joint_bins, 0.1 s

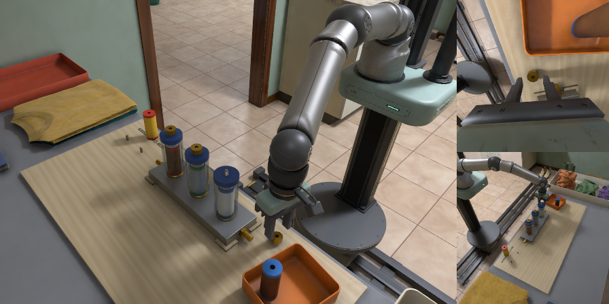R joints -5 71 21 47 -22 65 -60, 732 157 55, 0 0 -100, 99 -14 0, 42. Torso joints 579. Base. Camera 1174 450 688, -54 -56 -63, -73 69 1

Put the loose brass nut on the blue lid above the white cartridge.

128 130 128 127 128 127 128 97 128 128 128 128
